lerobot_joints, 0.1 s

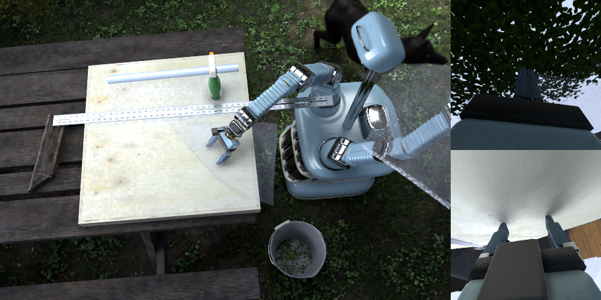R joints -54 53 -20 47 -11 56 -162, 619 208 819, 60 26 -76, -41 91 0, 80. L joints -35 -14 76 32 -112 32 128, -84 354 1505, 19 3 98, 87 -47 -15, 1. Torso joints 237. Camera 550 877 2429, 1 -39 -92, -100 8 -5
{"right_j1.pos": -53.8, "right_j2.pos": 52.5, "right_j3.pos": -20.4, "right_j4.pos": 47.3, "right_j5.pos": -11.3, "right_j6.pos": 55.9, "right_j7.pos": -161.5, "right_grip.pos": 85, "left_j1.pos": -34.6, "left_j2.pos": -14.1, "left_j3.pos": 75.6, "left_j4.pos": 32.1, "left_j5.pos": -112.3, "left_j6.pos": 32.3, "left_j7.pos": 127.7, "left_grip.pos": 2, "t1.pos": 236.7}

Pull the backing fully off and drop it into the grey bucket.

{"right_j1.pos": -53.7, "right_j2.pos": 52.8, "right_j3.pos": -20.3, "right_j4.pos": 47.3, "right_j5.pos": -11.2, "right_j6.pos": 56.1, "right_j7.pos": -161.6, "right_grip.pos": 85, "left_j1.pos": -38.6, "left_j2.pos": -14.1, "left_j3.pos": 72.4, "left_j4.pos": 33.1, "left_j5.pos": -112.6, "left_j6.pos": 34.3, "left_j7.pos": 127.4, "left_grip.pos": 4, "t1.pos": 236.5}
